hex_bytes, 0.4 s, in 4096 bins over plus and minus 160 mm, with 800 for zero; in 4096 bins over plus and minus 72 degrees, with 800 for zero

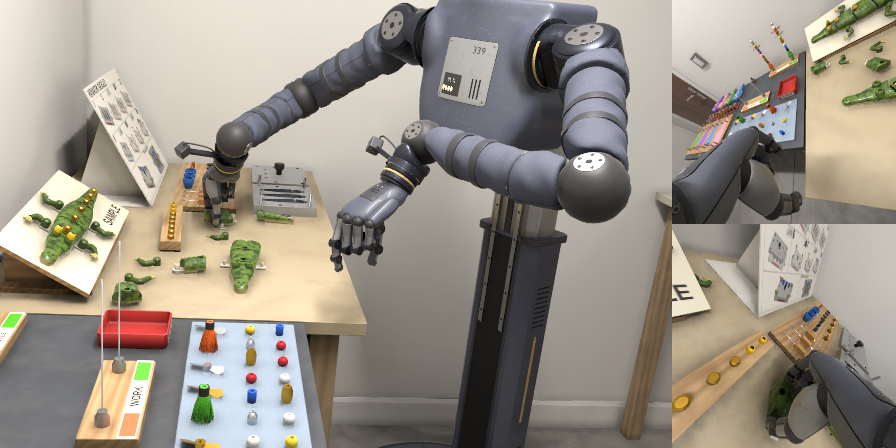R -231 510 1642, 0 100 0, -37 0 93, 34, tips 15 12 124, 14 78 125, 7 44 69, -10 40 61, -21 40 55. L 69 424 1189, 0 100 0, 81 0 59, 34, tips 15 -13 124, 15 -80 125, 6 -43 74, -10 -41 66, -21 -39 60. Base. Camera 527, 3 29 96, 100 -9 0

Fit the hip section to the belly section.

8027E877E8008007F2CDD8008008008008008008008017D88018047DD7FC80E7E4800800800800800800A56800800800800800800800800800800800800800800800800800800
